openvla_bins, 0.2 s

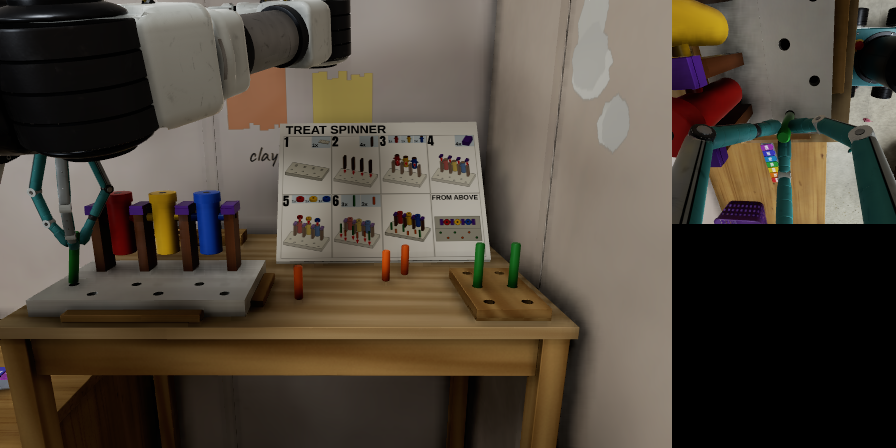R -405 24 692, -9 93 35, -58 24 -78, 9, tips 0 -10 199, 10 6 199, -9 6 199. Camera 287, -1 -97 -24

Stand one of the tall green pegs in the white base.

130 128 128 128 128 128 0 128 128 128 128 128 128 128 128 128
